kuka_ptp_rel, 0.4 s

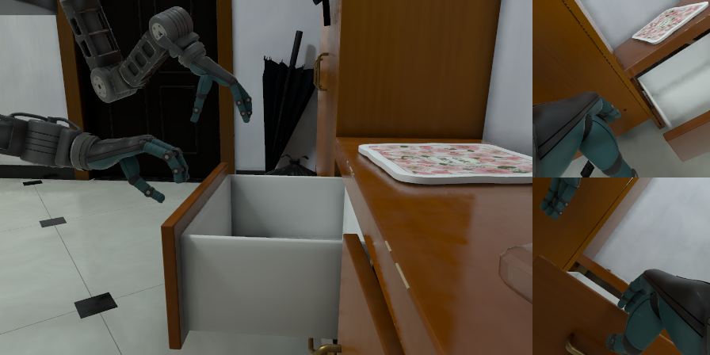R joints -33 25 -23 111 -91 -35 107, 392 -215 434, 67 -5 -74, 73 -7 68, 45, tips 15 16 124, 20 76 125, 4 77 125, -13 77 122. L joints 12 10 -43 113 -10 -89 43, 458 23 529, 0 0 -100, -100 0 0, 96, tips 15 12 123, 21 -106 124, 4 -106 125, -13 -107 122. Torso joints 40. Camera 557 -902 625, 1 97 -25, 100 -1 0

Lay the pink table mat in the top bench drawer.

R: PTP_REL {A1 5.98, A2 9.35, A3 2.53, A4 14.61, A5 46.34, A6 -7.55, A7 -35.85}
R: GRIP(45.8)
R: SET_index({index_x 1.0, index_y -0.4, index_z 0.0})
L: PTP_REL {A1 0.16, A2 -0.17, A3 -0.02, A4 -0.21, A5 -0.01, A6 0.02, A7 0.01}
